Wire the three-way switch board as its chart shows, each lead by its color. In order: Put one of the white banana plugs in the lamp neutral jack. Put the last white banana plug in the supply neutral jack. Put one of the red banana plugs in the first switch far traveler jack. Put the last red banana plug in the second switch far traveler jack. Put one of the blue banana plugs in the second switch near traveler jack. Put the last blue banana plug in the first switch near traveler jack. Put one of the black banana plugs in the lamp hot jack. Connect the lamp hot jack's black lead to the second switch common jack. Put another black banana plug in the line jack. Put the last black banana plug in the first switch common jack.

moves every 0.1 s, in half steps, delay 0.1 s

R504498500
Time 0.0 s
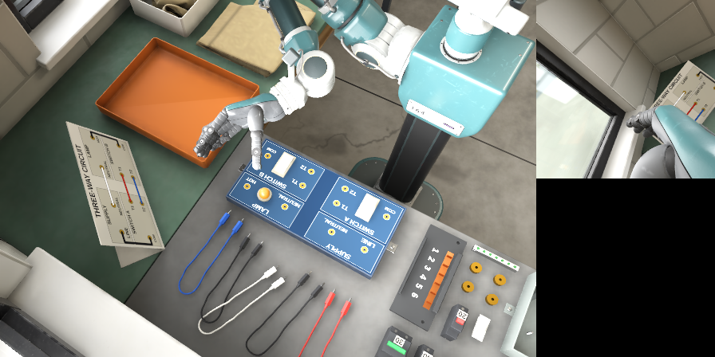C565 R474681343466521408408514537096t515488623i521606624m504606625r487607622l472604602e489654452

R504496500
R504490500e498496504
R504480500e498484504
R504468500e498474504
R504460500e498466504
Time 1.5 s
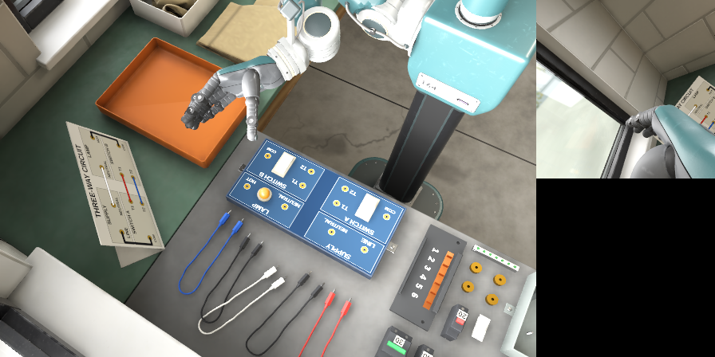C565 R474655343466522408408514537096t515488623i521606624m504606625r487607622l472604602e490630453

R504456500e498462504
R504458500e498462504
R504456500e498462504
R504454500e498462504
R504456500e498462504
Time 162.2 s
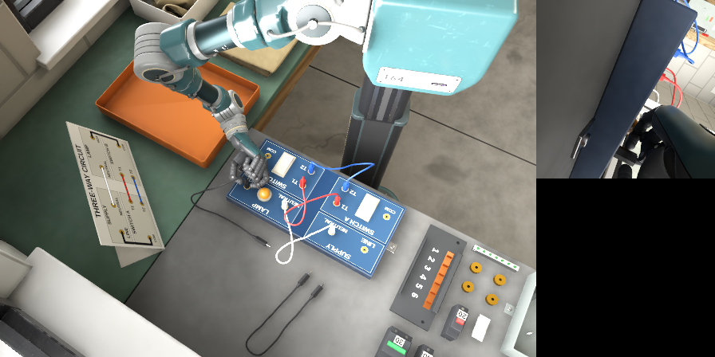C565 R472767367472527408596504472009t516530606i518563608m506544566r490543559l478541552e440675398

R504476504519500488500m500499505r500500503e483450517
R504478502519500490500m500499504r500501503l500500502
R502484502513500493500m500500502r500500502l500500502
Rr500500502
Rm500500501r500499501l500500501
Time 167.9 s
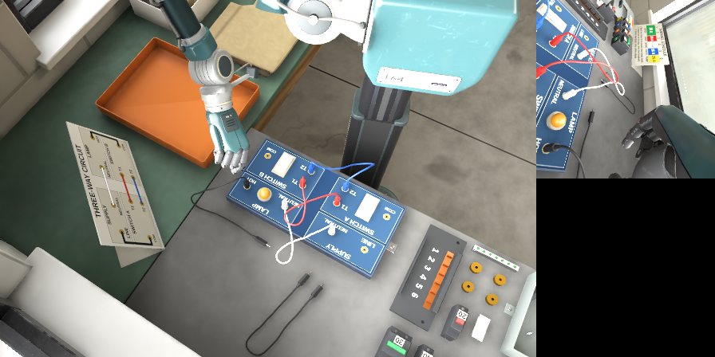C565 R465732366472594480555499416017t515525624i516570624m506543574r490540565l479539559e441612419

R520506457517546459500t500495502i499505502m500500501r500500501l500500501
R531512460514548457500t500506499i500494499l500500499
R533518463512548457500t499495501i499505501l500500501
R527524464506548456500
R521528466502548456500i499505501
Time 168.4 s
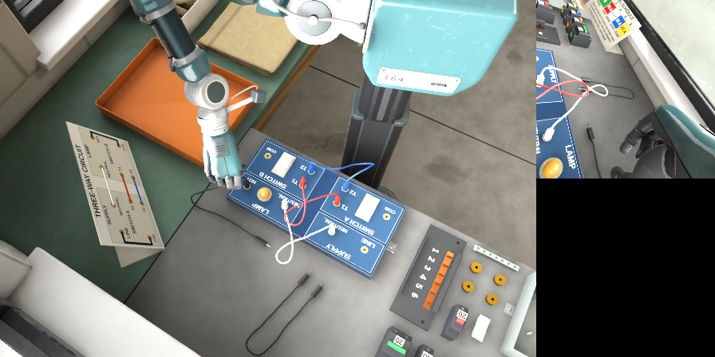C565 R471735357505600499515498401008t515531623i516563624m506543574r490540566l479539559e438618415

R513534467498548456500
R507540466496546455500
R503550466492548457500
R503558466490548457500
R505568468487546461500
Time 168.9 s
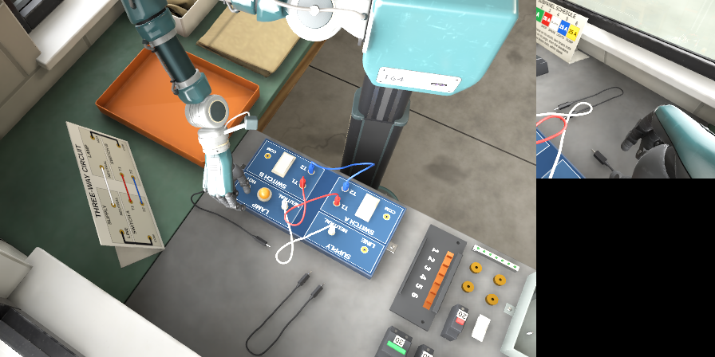C565 R474744348540591487472498404015t515526624i515568625m506543574r490541566l478539560e435633413

R504576470485540467500
R506578474490526479500
R508574481495514490500e503574440
R507562485
R507548491
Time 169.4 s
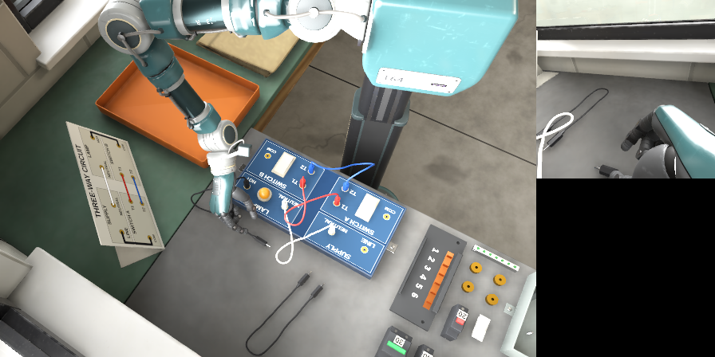C565 R475762340554576465447499415015t515526624i515568625m506543574r490541566l478539560e433655398

R504528498
hold
hold
hold
hold
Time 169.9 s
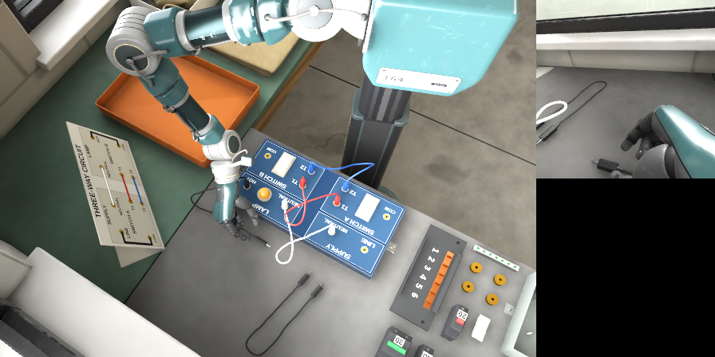C565 R476769339554576464446499416015t515526624i515568625m506543574r490541566l478539560e434661393

R513504491
R524510482502500500500
R528518480
R521522484502500500500
R515526491
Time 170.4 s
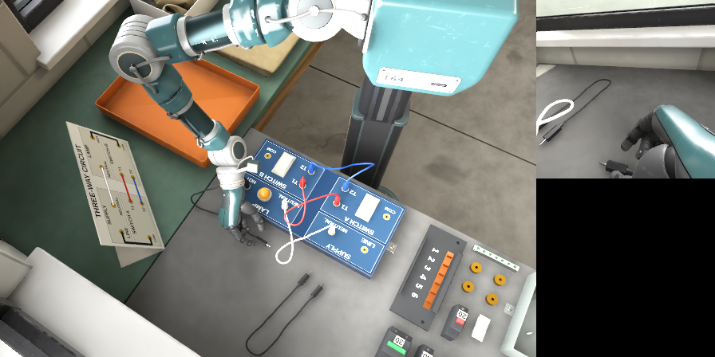C565 R480771336554576465446500416015t515526624i515568625m506543574r490541566l478539560e435664391

R506526497
R502522500
R502518500
hold
R504504502
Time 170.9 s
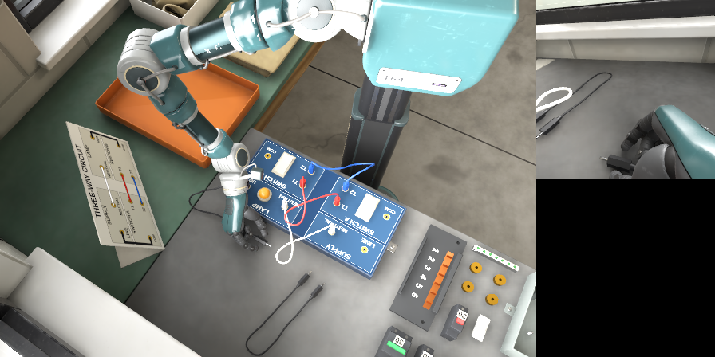C565 R480777334554576465446500416015t516526624i515568625m506543574r490541566l478539560e437669388

R504504502t499504500i500495500
hold
hold
Rt499504500i500494500
Ri500494500
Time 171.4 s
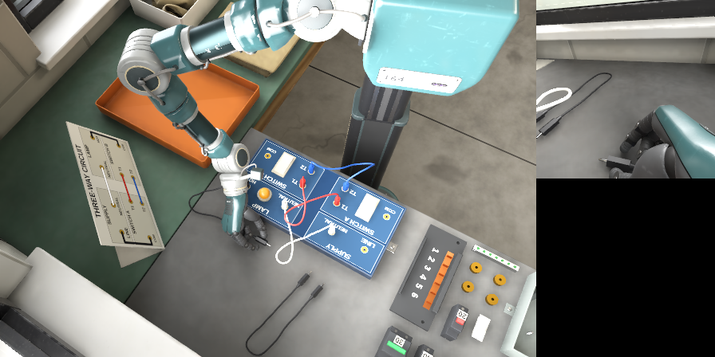C565 R480777334554576465446499416010t516529624i516565626m506543574r490541566l478539560e437669388

Rt499503500i500494500
Rt499504500i500493499
Ri501492499
Rt499504500
Rt499505499i501494498
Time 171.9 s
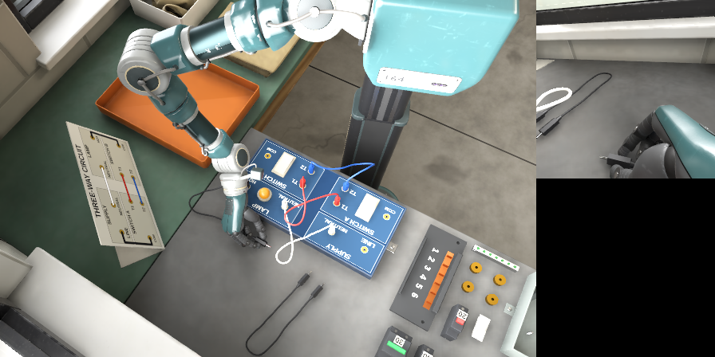C565 R480777334554576465446499416003t516532625i516558626m506543574r490541566l478539560e437669388

Rt500516494i503483493m500500498r500500498l500500498
Rt502527488i505473486m500500497r500500497l501500497
Rt502529487i505471485m500500497
Rt502529487i505471485m500500497r500500497l501501497
Rm500500497r500500497
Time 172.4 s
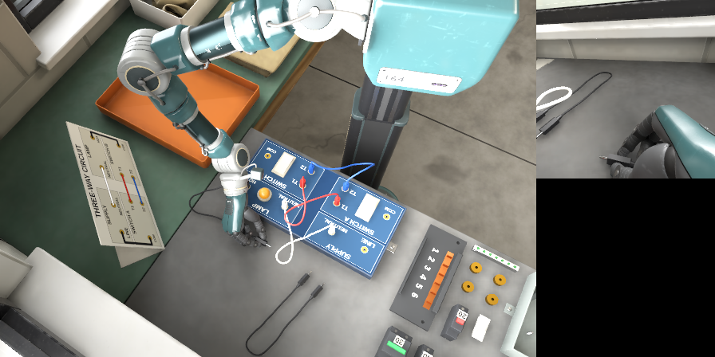C565 R481777335554577465446500416000t517534624i516556625m506543571r490540563l479539557e437669388

Rm500500497l501500498
Rm500500497r500500497l500500498
Rt501522491i504479490
Rt500508498i501493498m500500501r500501500l500501500
Rt500499500i500501500r500500502l500500501
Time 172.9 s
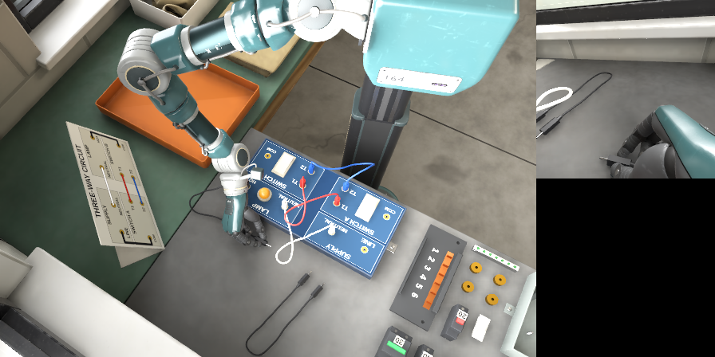C565 R481777335554576465446500416000t517534624i516555625m506544567r490540559l479540554e437669388

Rt500499500i499502500
Rt500499500i499502500
Rt500498500i500502500
Rt499495500i499507500m500500501r500500501l501500501
Rt499491500i499513500m500500502r500500502l500500502
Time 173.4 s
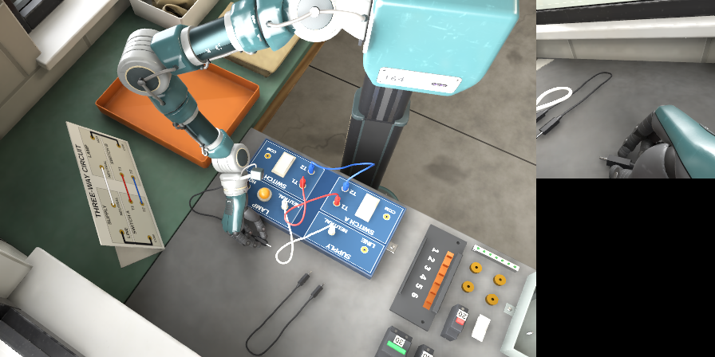C565 R481777335554577465446500416004t517531624i516557625m506544569r491540561l479540555e437669388

Rt498491500i499514500m500499503l500499504
Rt497491500i499513501m500499503r500500502l500499502
Rt496494500i498510501m500500502r500500502l500500502
Rt497498500i499505501m500501502r499500503l500500502
R502500502t499508499i500496499r499500502l500500501
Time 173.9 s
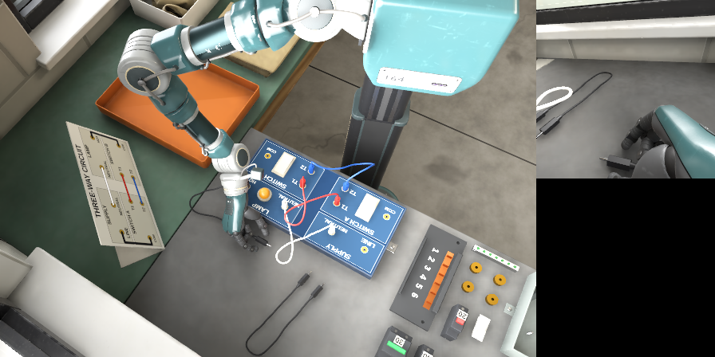C565 R481777335554576465446500416019t516523624i515570625m507543573r491540564l479539558e437669387

R500492504t500521495i502483496m500500498r500500498l501500498
R498482504t502531490i504472491m500500497
R498472504t502526490i503476491m500500497r500500497
R496470506t501512496i501489496m500500497r500500497l501501497
R498472506t499482506i498515505m500500502r500500502l500500502
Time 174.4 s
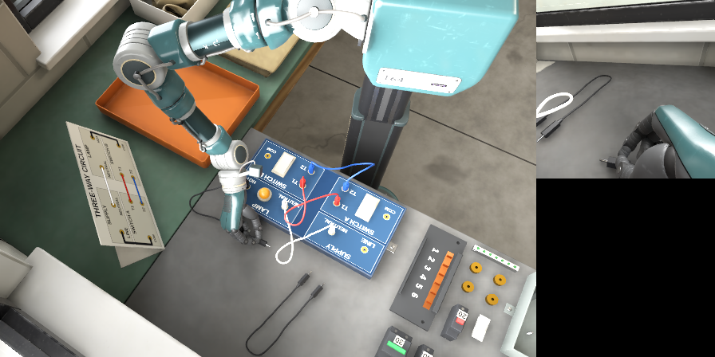C565 R480773335554577465446500416000t516544619i517553621m507544570r490540563l479539557e436667389

R498474504t499482505r500500502l500500502
R500482502m500500502l500500502
Rm500500502r500500502l500500502
hold
hold
